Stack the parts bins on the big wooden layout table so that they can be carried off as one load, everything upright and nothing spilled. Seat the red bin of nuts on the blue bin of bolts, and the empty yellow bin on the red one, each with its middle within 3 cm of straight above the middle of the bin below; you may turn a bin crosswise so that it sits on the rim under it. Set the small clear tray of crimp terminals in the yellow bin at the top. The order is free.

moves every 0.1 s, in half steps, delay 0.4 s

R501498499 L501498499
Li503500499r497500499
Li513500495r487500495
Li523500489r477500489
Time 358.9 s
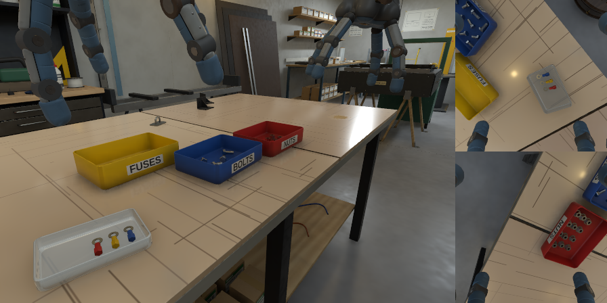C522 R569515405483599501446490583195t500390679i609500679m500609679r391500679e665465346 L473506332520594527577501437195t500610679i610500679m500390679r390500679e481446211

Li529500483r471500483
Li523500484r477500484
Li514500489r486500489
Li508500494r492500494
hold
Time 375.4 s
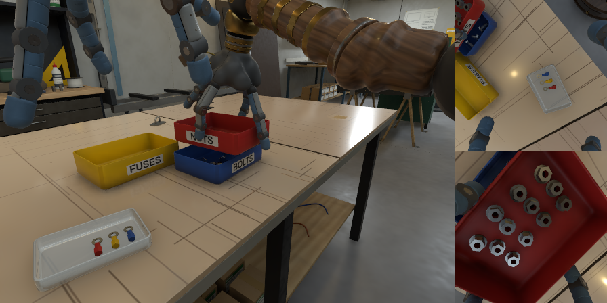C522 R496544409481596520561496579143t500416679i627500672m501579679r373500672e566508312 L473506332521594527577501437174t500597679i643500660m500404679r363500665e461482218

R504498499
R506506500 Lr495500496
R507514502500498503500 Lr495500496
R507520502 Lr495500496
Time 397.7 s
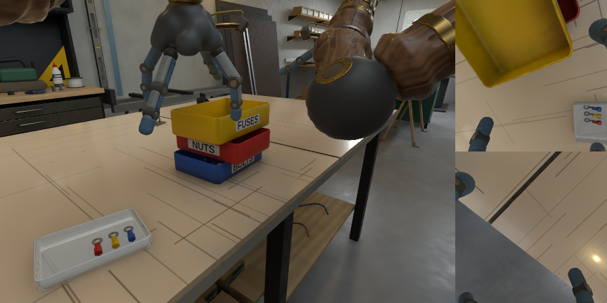C522 R568529433485596526562489578173t500403679i644500660m500596679r356500660e541517336 L477527378494597523595513471177t500599679i644500659m500402679r354500658e452493266

L451522414493474496500e485486423
L453524415493474496500e495506425
L453530418493474493500e505522429
L454540422493474493500e512530434
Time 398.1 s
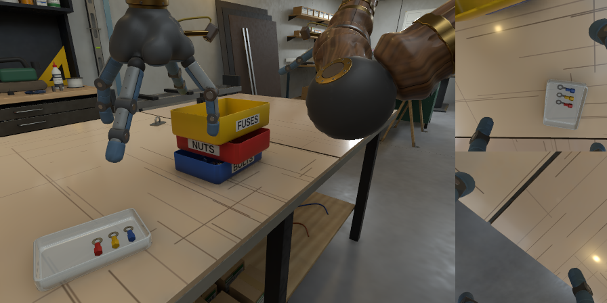C522 R568529433485596526562489578173t500403679i644500660m500596679r356500660e541517336 L465532359494598516599508490177t500599679i644500659m500402679r354500658e447489247

L461552432495476494500e516532444
L470560448496476496500
L483554467494482497500
L492538486496488498500
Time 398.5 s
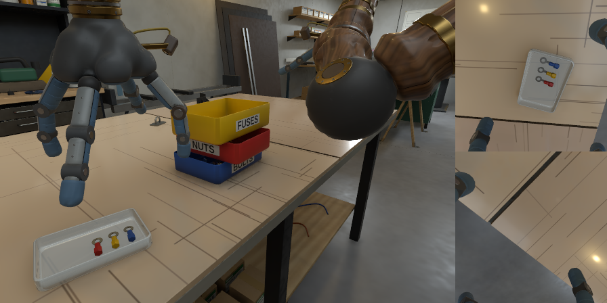C522 R568529433485595526562489578173t500403679i644500660m500596679r356500660e541517336 L454538340496599511599503510177t500599679i644500659m500402679r354500658e447493230

L500520497
L503506500500498500500
hold
hold
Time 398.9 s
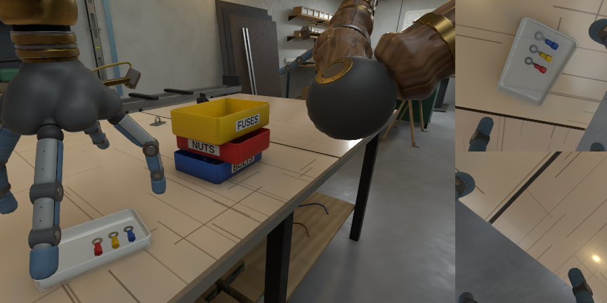C522 R567529433485595526562489578173t500403679i644500660m500596679r356500660e541517336 L447551330498600507597500525177t500599679i644500660m500402679r354500658e451500223

hold
hold
L504498502
L506498503
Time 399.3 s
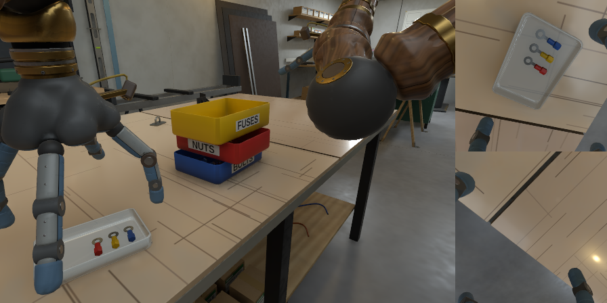C522 R567529433485595526562489578173t500403679i644500660m500596679r356500660e541517336 L447553330498600507596500527177t500599679i644500659m500402679r354500658e451501222

hold
hold
L503500500
L501510499
L501522499
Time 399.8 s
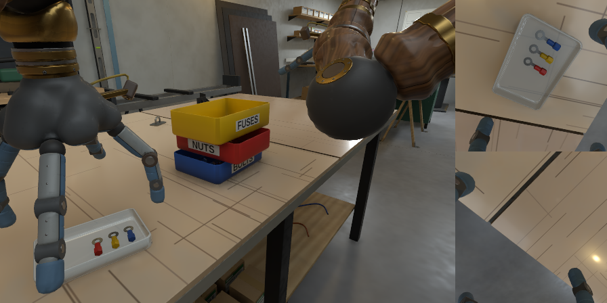C522 R567529433485595526562489578173t500403679i644500660m500596679r356500660e541517336 L448553330498600507596500527177t500599679i644500660m500402679r354500658e451501223

L501534499e506510500
L503544497e507514499
L503546497e508518500
L503538500
L503526500
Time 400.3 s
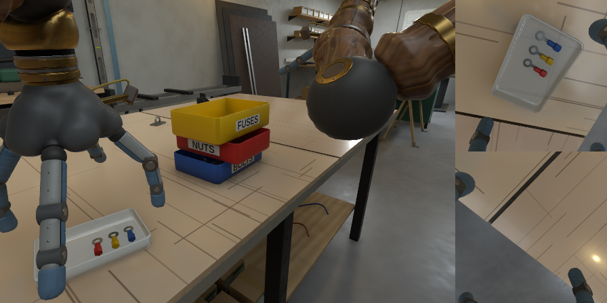C522 R567529433485595526562489578173t500403679i644500660m500596679r356500660e541517336 L448557330498600507596500527177t500599679i644500659m500402679r354500658e452503222

L503514500
L501506499
hold
hold
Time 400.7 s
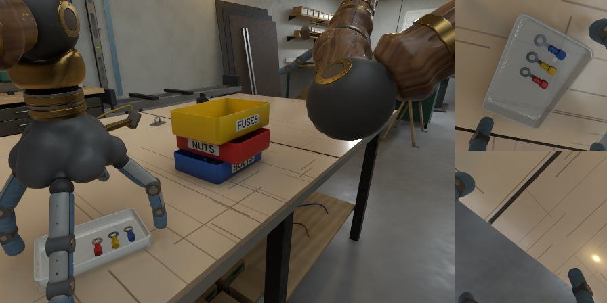C522 R567529433485595526562489578173t500403679i644500660m500596679r356500660e541518336 L448566330498600507596500527177t500599679i644500659m500402679r354500658e454506221

hold
Lt500495500i502500498m500504500
Lt500489500m500510500
Lt500489500m500510500
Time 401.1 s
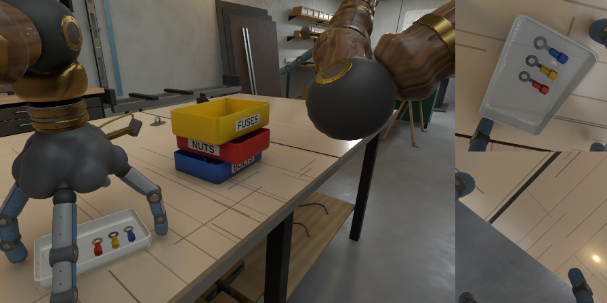C522 R567529433485595526562489578173t500403679i644500660m500596679r356500660e541518336 L448567330498600507596500527177t500598679i644500660m500402679r354500658e454507221

Lt500492500m500510500
Lt500495500m500503500
Lt500506500
Lt500502501i501500499m500508501r503500502
Lt500496501i496500503m500514501r507500506
Lt500488501i493500506m500519500r508500506
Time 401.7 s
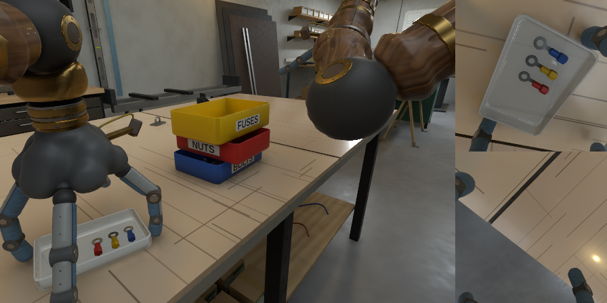C522 R567529433485595526562489578173t500403679i644500660m500596679r356500660e541518336 L448567330498600507596500527157t500588679i643500660m500411679r354500658e454507221

Lt500487500i492500506r508500506
Lt500487500i494500504m500517499r508500506
Li495500503r508500505
L503496500i494500504r508500505
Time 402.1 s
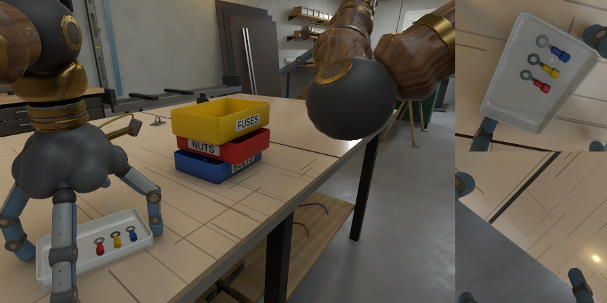C522 R567529433485595526562489578173t500403679i644500660m500596679r356500660e541518336 L448567330498600507596500527154t500590680i637500665m500416680r359500662e454507221

L503488500i492500505r508500505
L503474500r508500505
L503454503r508500505
L504434504499498501500i497500501r509500504e483468514
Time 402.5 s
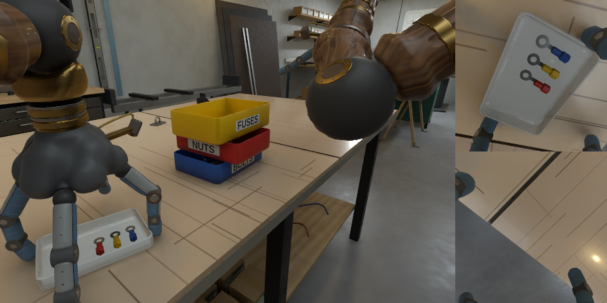C522 R567529433485595526562489578173t500403679i644500660m500596679r356500660e541518336 L448567330498600507596500527153t500589679i631500669m500416679r368500668e454507221

L508416509499496501500i498500501r508500504e477458519
L511404514500496500500i497500501e474450528
L518402525499496499500i496500502m500518500e464424534
L522404532499496499500e462412541
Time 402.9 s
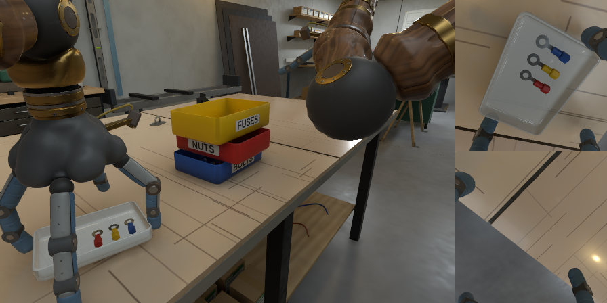C522 R567529433485595526562489578173t500403679i644500660m500596679r356500660e541517336 L448560330498600507596500528153t500589679i624500674m500416679r377500674e452503222

L530412546500496500500i496500501m500517500r501500500e466404551
L538422558500496500500e477420566
L545438568500496500500e491450583
L552454578500496500500i499500501e500472593
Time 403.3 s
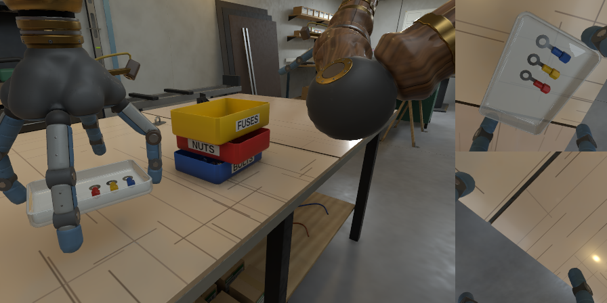C522 R567529433485595526562489578173t500403679i644500660m500596679r356500660e541518336 L450540334497600506595500531153t500589679i620500675m500416679r384500677e445488229

L554472584500496500500e507484595
L554484586e513486595
L556492588501496499500e519490595
L556494588e524492595
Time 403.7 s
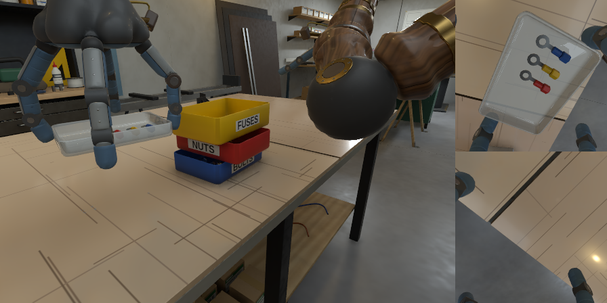C522 R568529433485595526562489578173t500403679i644500660m500596679r356500660e541518336 L459525347497600506594501534153t500589679i616500676m500416679r385500677e442474246

L557496586501496501500e528490594
L557496586501496501500e533488593
L557496586501496501500
L554496586501496501500
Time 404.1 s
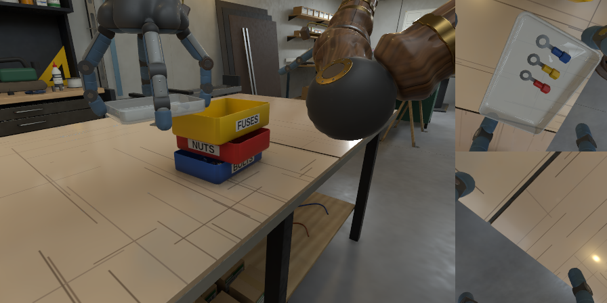C522 R567529433485595526562489578173t500403679i644500660m500596679r356500660e541518336 L470522367498600505593500537153t500589679i616500677m500416679r385500677e446471267

L554498586503496500500e547490588
L554498584503496500500e550490582
L550500576e550492574
L542504565504498502500e545492562
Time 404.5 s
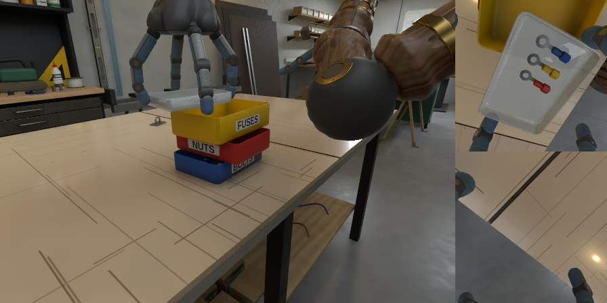C522 R568529433485595526562489578173t500403679i644500660m500596679r356500660e541518336 L483521386497600505592501540153t500589679i616500677m500416679r385500677e455469288

L527508543
L515508522503498500500
L507506507
hold
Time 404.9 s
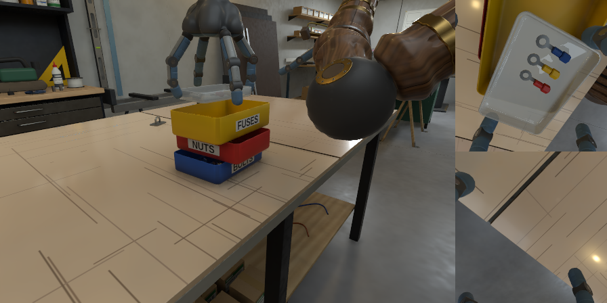C522 R568529433485595526562489578173t500403679i644500660m500596679r356500660e541517336 L494521404497600505591500542153t500589679i616500677m500416679r385500677e466466304

hold
Lm498517500
hold
hold
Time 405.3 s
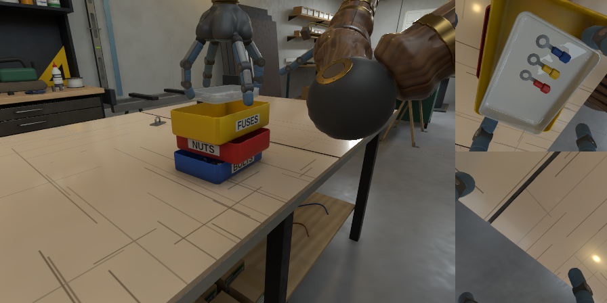C522 R568529433485596526562489578173t500403679i644500660m500596679r356500660e541517336 L497523409497600506590500543153t500589679i616500677m500416679r385500677e468467307

L499498496
L497498494
Lm501517500
hold
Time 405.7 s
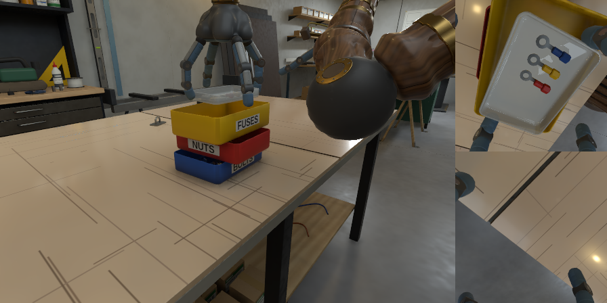C522 R568529433485596526562489578173t500403679i644500660m500596679r356500660e541517336 L497523409497600506590500543153t500589679i616500677m499416679r385500677e468467306

hold
L499508499500502500500
L499522499500506500500
L499536499500508500500
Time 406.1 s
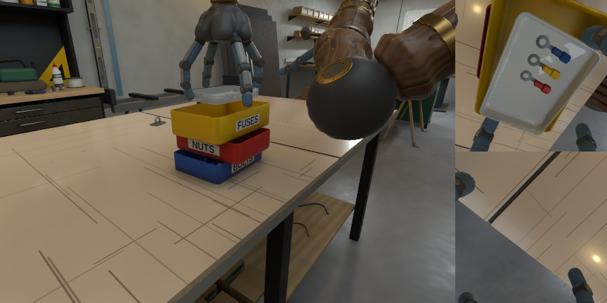C522 R568529433485596526562489578173t500403679i644500660m500596679r356500660e541517336 L497523409497600506590500543153t500589679i616500677m499416679r385500677e468467306

L497546500501506501500
L499550499e504524499
L500546497e503520497
L500536497
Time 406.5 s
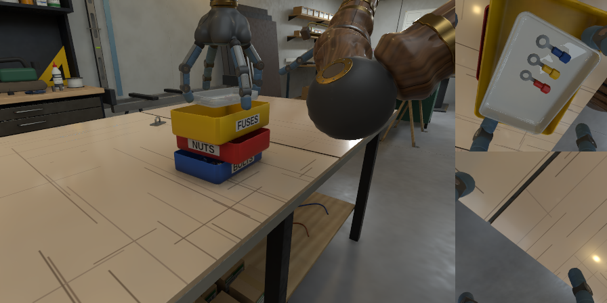C522 R568529433485596526562489578173t500403679i644500660m500596679r356500660e541517336 L496528409497600506592500540153t500589679i616500677m500416679r385500677e468470306

L503530497
L503518497
L501508499
L500502497
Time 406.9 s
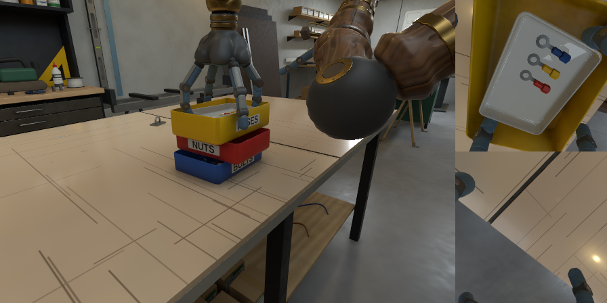C522 R568529433485596526562489578173t500403679i644500660m500596679r356500660e541517336 L496537409497600506592500539153t500589679i616500677m500416679r385500677e468474305

L500500497
hold
hold
Lt500491501m499513501
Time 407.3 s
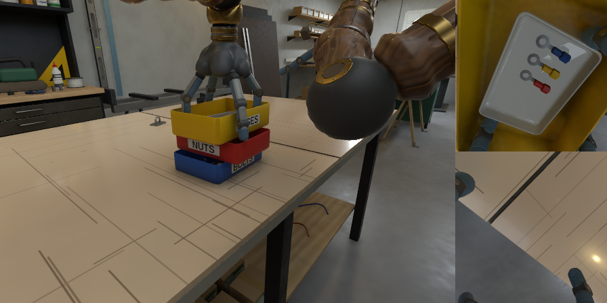C522 R568529433485596526562489578173t500403679i644500660m500596679r356500660e541517336 L496541409497600506592500539153t500589679i616500677m500416679r385500677e469476305

Lt500497500m500504500
Lt500501500m500499500
Lt500501500m500499500
Lt500502500m500498500
Lt500502500m500498500
L501496499m500498500
L501490499t500502500i506500497m500497500r494500497
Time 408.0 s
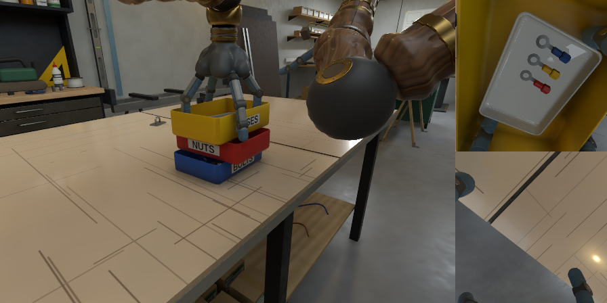C522 R568529433485596526562489578173t500403679i644500660m500596679r356500660e541517336 L496542409497600507592500539158t500591679i616500677m500414679r385500677e469476305

L501480499500502497500t500503500i517500491m500493500r482500491
L503462497t500503500i517500490r480500489
L502444496500500500500i516500490r484500490e496470504
L505426485506500503500t500499500i513500490r486500489e482464490
L508416471513500505500t500499500i513500490r489500491e470472471
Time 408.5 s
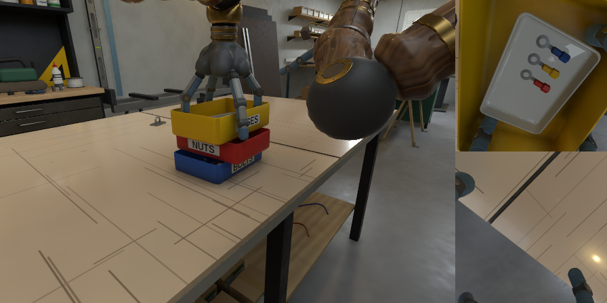C522 R568529433485596526562489578173t500403679i644500660m500596679r356500660e541517336 L496540409498600507592500538164t500594679i621500675m500410679r379500674e469476305

L516424447518500505500e459486451
L523438426518500505500r496500497e451496431
L523448420518500505500i502500498r498500498
L522456427518500505500
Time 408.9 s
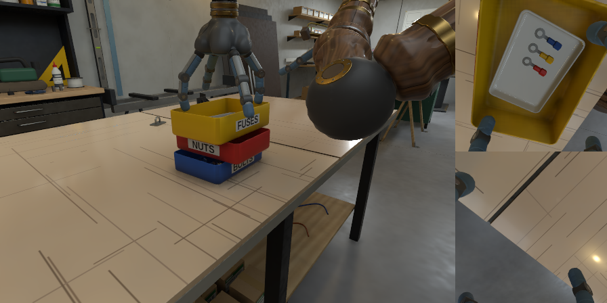C522 R568529433485596525562489578173t500403679i644500660m500596679r356500660e541518336 L497525407496599512592499538168t500594679i640500662m500406679r359500661e464469301

L518470447511500503500
L514484468506500500500
L507494487
L504498496500500500500
